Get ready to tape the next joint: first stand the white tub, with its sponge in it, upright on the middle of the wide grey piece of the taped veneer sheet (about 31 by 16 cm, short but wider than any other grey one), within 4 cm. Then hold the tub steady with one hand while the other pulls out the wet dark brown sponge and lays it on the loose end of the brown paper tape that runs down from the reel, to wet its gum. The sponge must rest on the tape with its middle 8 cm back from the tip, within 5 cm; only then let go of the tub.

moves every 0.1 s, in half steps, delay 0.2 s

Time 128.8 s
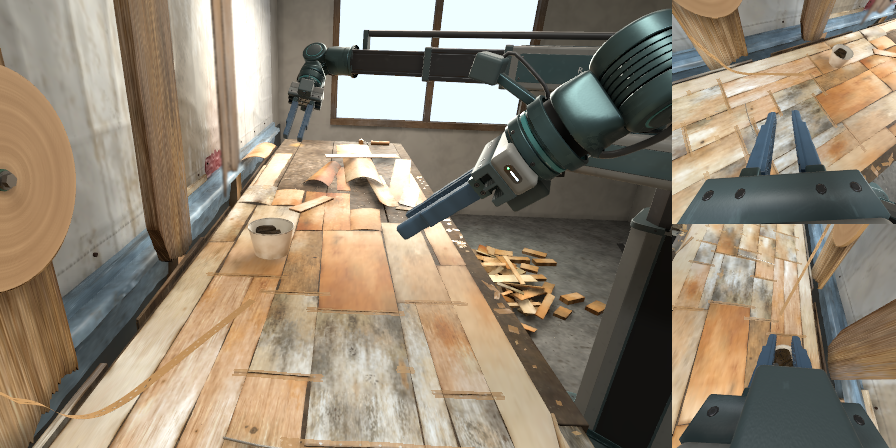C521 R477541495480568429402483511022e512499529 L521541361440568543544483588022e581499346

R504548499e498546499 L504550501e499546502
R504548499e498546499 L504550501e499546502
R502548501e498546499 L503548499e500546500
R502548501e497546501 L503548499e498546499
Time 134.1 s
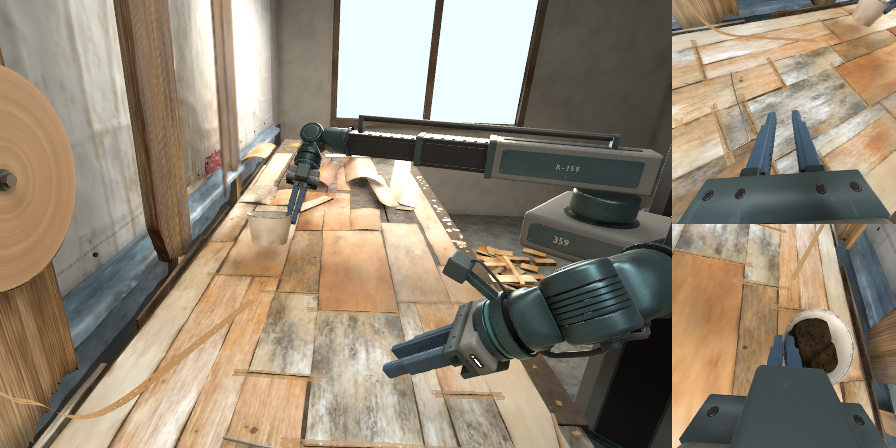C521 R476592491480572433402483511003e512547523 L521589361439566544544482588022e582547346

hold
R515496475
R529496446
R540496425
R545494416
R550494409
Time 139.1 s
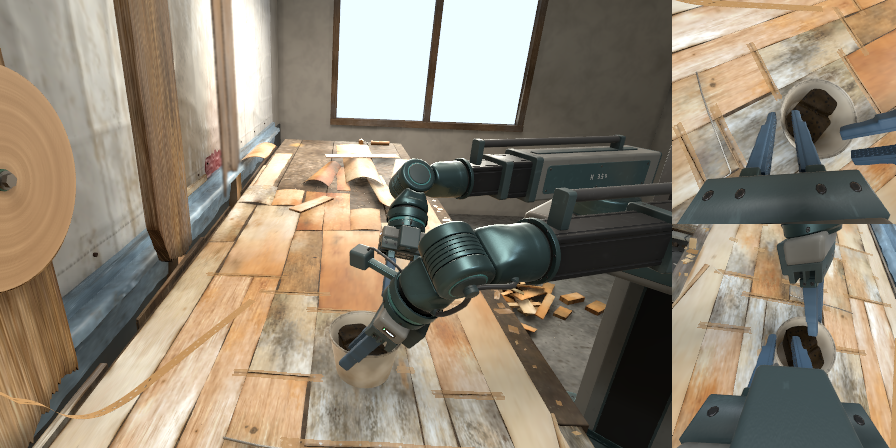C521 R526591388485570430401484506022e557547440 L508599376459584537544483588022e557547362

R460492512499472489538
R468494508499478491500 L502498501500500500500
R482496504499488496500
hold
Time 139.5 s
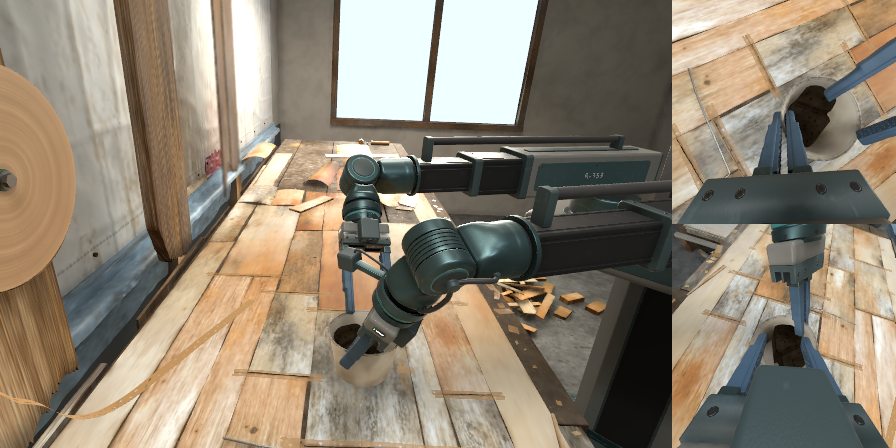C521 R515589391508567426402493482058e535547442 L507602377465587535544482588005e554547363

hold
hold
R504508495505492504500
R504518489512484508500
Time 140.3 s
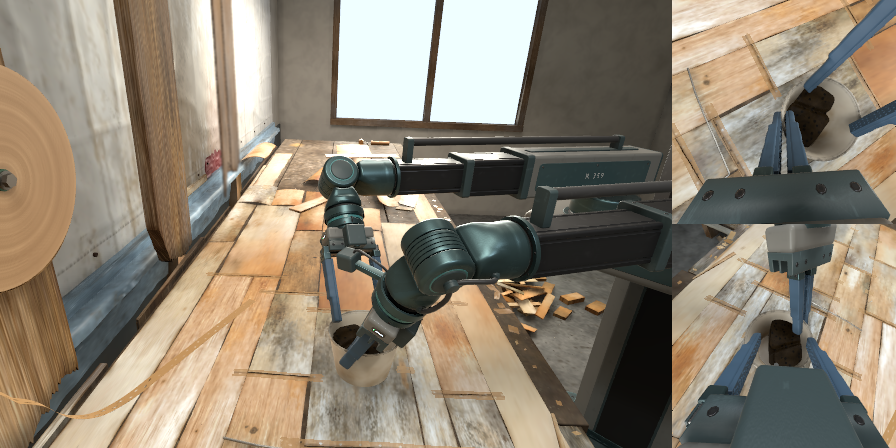C521 R513593390517572433406492468067e527547437 L507602377465587535544482588005e553547363

R503528491523494512500
R502530494525498513500
R504528495525500513500
R501524496525502513497
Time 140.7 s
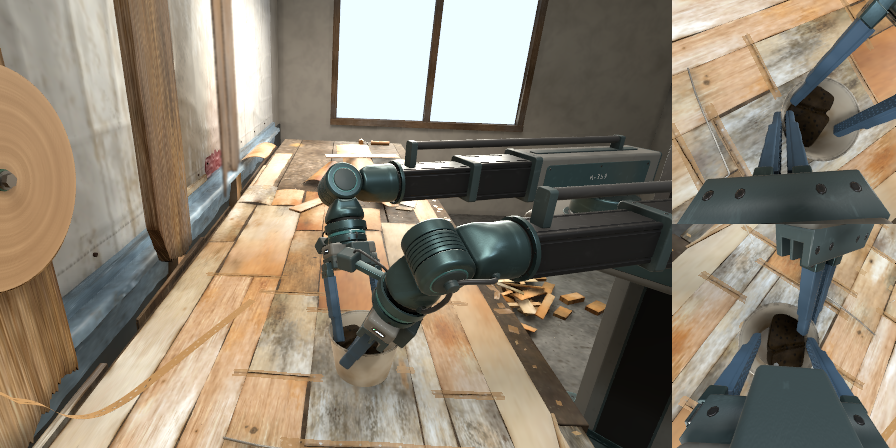C521 R514599388516583447410490458067e528547428 L507602377465587535544482588005e553547363

R501518496521504511500
R499514496518504508497
R499506497509502503497
R499502497504500499497
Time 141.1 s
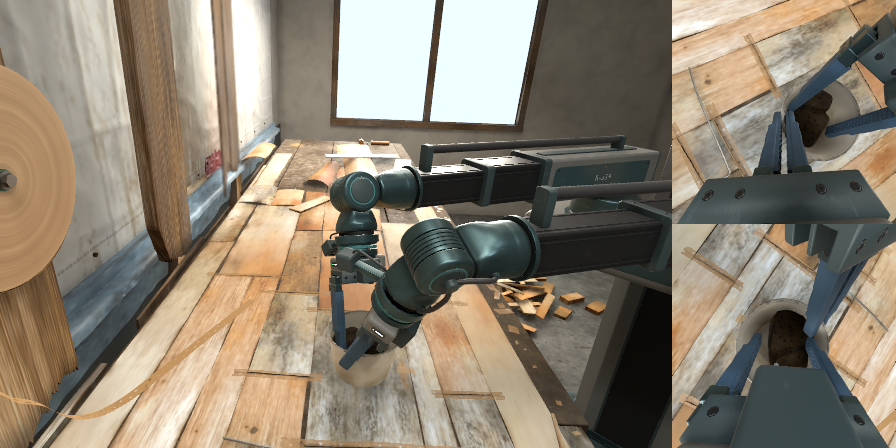C521 R514604387508591460410489457065e533547420 L507602376465587535543482588005e553547363

R501498498501500498497
hold
R503496499501500498497
hold
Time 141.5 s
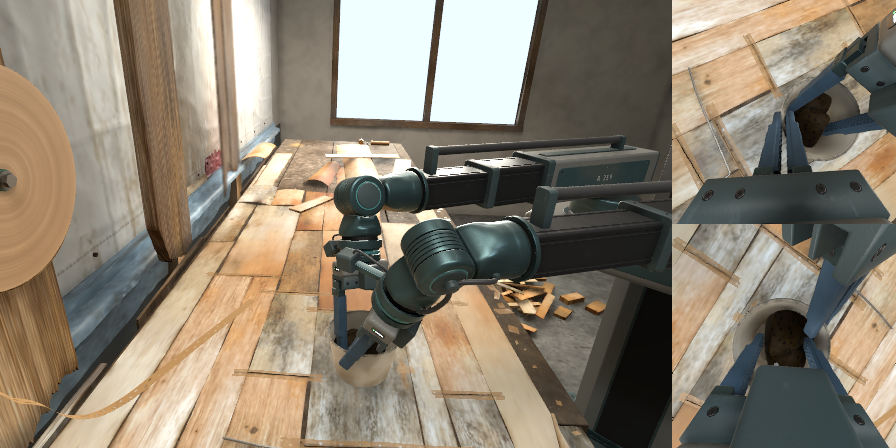C521 R514606387505594466410489457059e534547418 L507602376465587535544482588005e553547363

R503496499500500500497
hold
R502496501500500500497
hold
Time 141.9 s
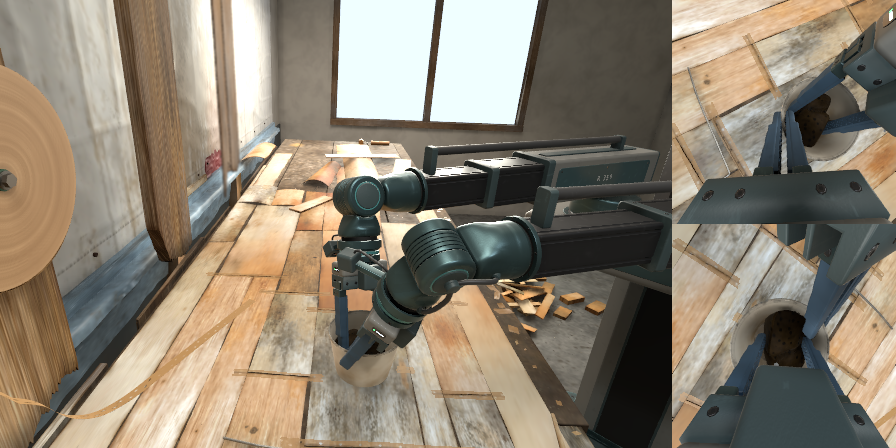C521 R514606387506594466410490457054e534547418 L507602377465587535544482588005e554547363

R503492503493500496497
R506484506486500491500
R505478510481498487497
R506472513480498485500
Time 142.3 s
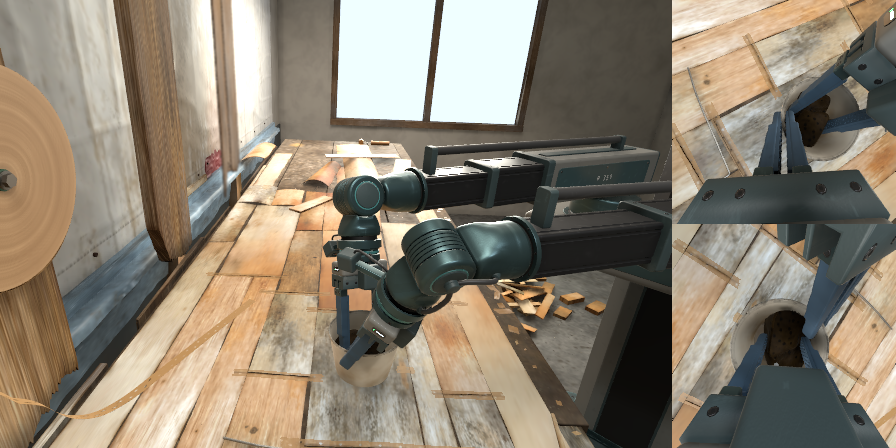C521 R514605387506593464410490457049e533547419 L507602377465587535544482588005e554547363

R504464514474498483497
R505458516472496482500
R505452516470496482497
R506450515472498482500
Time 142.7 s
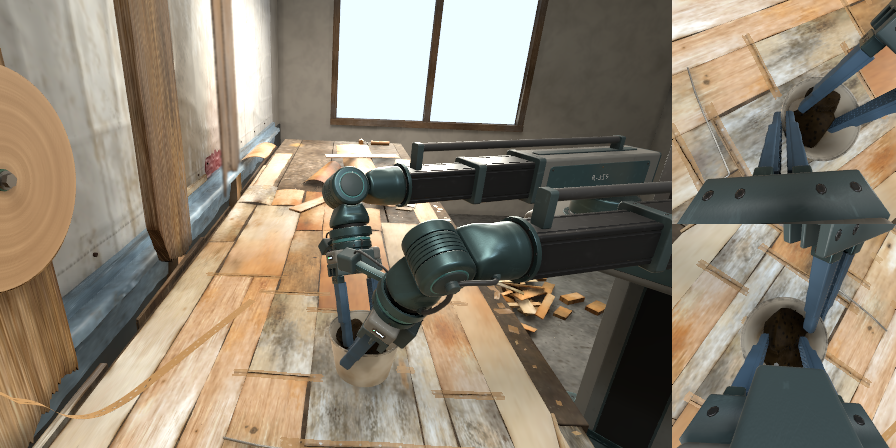C521 R515602389515587453410492458044e529547428 L507602377465587535544482588005e554547363

R503446516472498482497
R503444516472498482500
R502440518473498480497
R502436518473500480500
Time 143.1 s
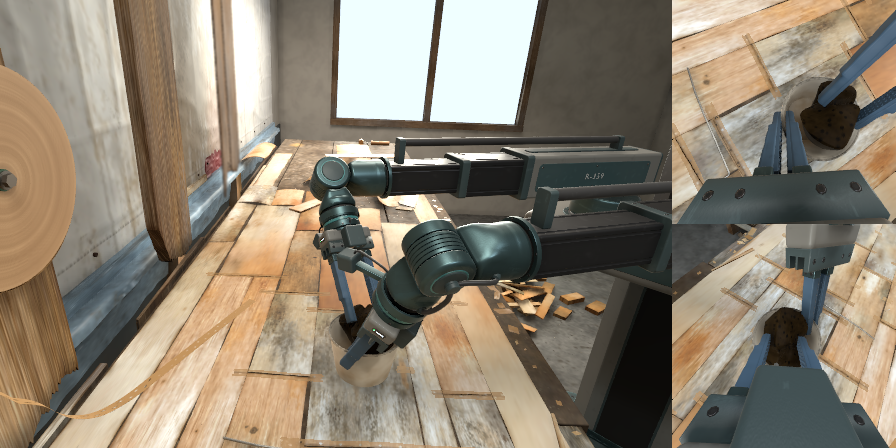C521 R515593392526572436410495457040e523547439 L507602377465587535544482588005e554547363

R501440515474500483497
R502446513477500486500
R501464509486498491497
R501482503
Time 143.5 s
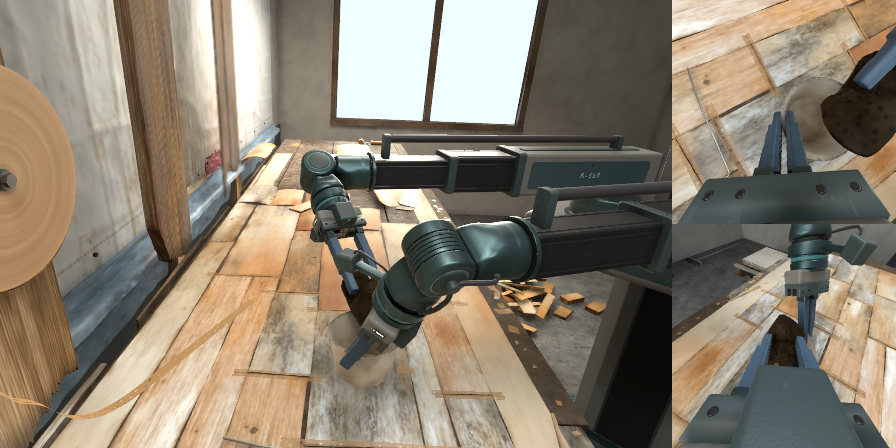C521 R515580396536552422410499457035e518547448 L507602377465587535544482588005e554547363

R503492499498500499497
hold
R502496501500500500497
hold
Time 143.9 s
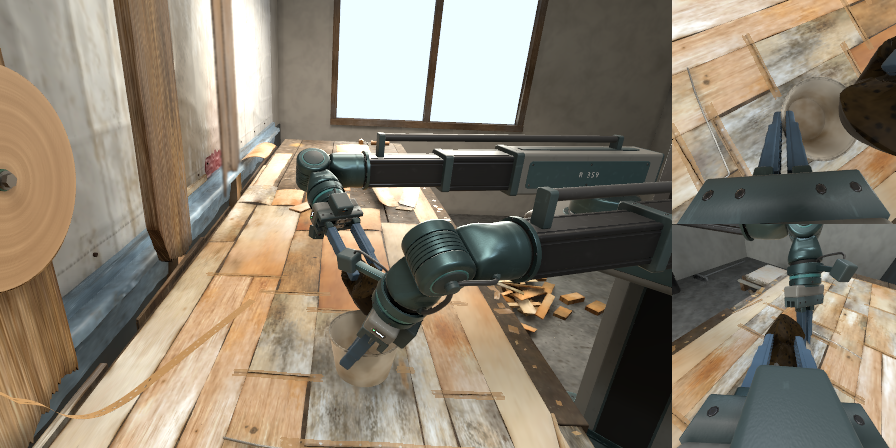C521 R515576397538545420410500457031e516547450 L507602377465587535544482588005e554547363

R502498501500500500497
R487500506502502501500
R457504515503504503497
R428510524507508504500
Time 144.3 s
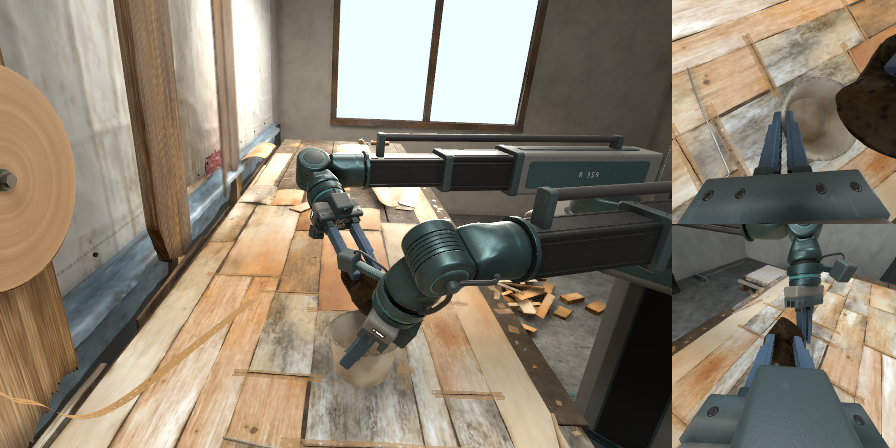C521 R515576397538545420410500457026e516547450 L507602377465587535544482588005e554547363

R410512529506508506497
R405514531508510507500
R400514534508510507497
R399514538508510507500
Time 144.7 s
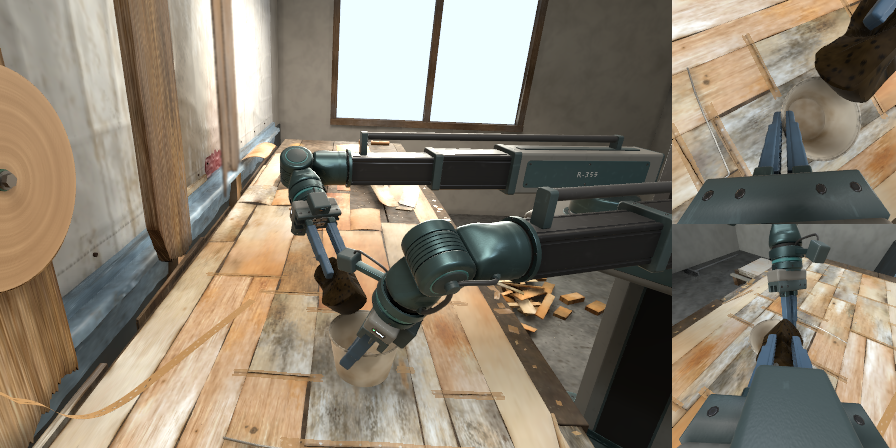C521 R502578402534549420408499461022e506547454 L507602377465587535544482588005e554547363

R397514537508510507497
R397518535512512508500
R400522534514512509497
R404532533520510509500
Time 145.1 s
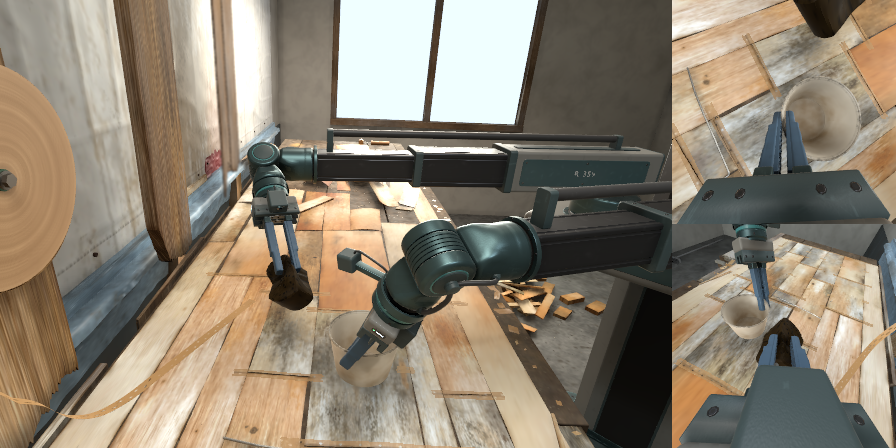C521 R480582409526555420406497467019e489547460 L507602377465587535544482588005e554547363

R413542532526510511497
R430548525532510513500
R452550518535508514497
R469546511536506512500
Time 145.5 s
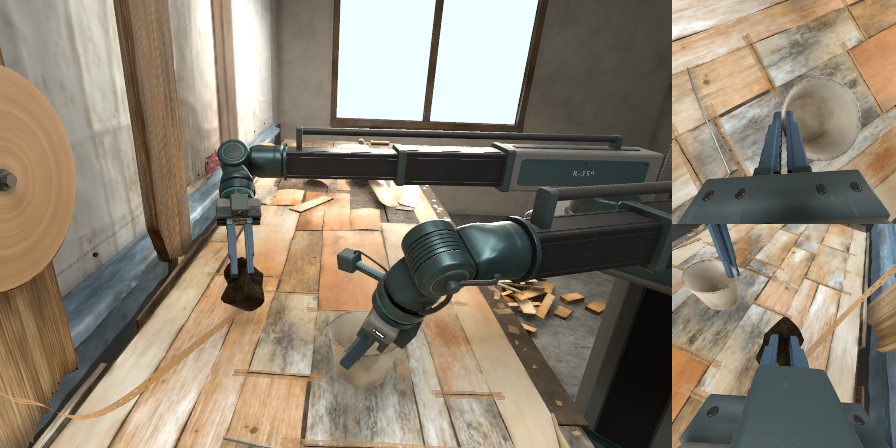C521 R460589416516566427404495474016e475547462 L507602377465587535544482588005e554547363

R484540505534504512497
R493534502532504511500
R499528502530504510497
R502520501525502508500
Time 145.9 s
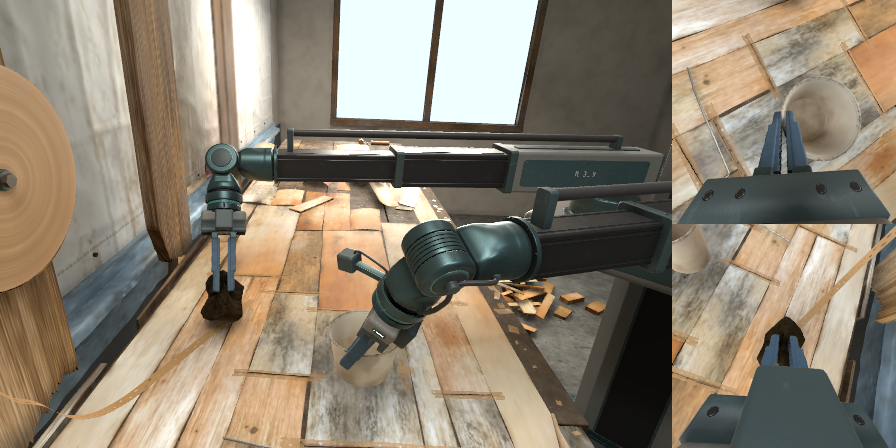C521 R452599419507583444403493476014e472547455 L507602377465587535544482588005e554547363

R501514503519502506497
R500508500513502504540
R501502498508500503540
R503498499504500501540
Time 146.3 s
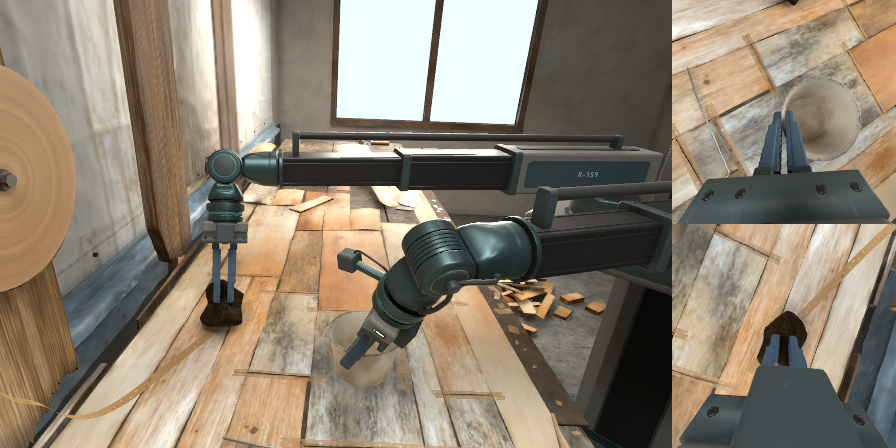C521 R451605419501592460403491477013e476547447 L507602377465587535544482588005e554547363

R502496501500500500540
R503494499500500500540
R500494500500500500531
hold
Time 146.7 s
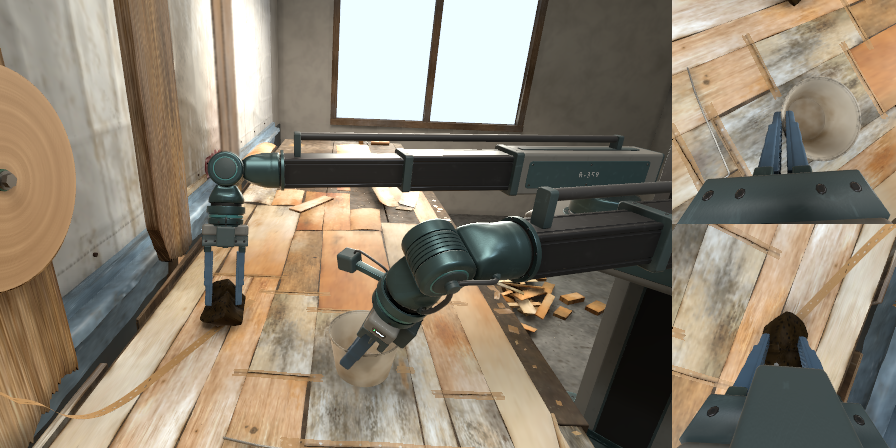C521 R451606419500593463403491477049e476547445 L507602377465587535544482588005e554547363

R502494501
hold
hold
R504490501494500498500
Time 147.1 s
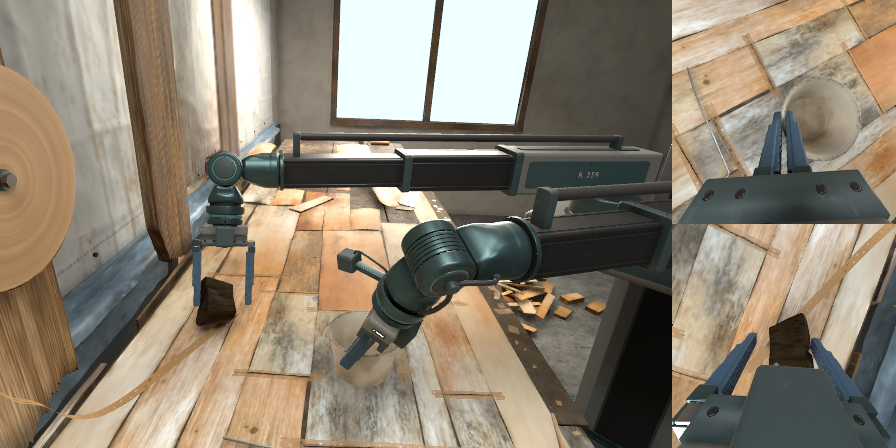C521 R451606419500593463403491477080e476547445 L507602377465587535544482588005e554547363

R503482505485498495500
R502472511477498492500
R502464513472498490500
R504456514468498489500
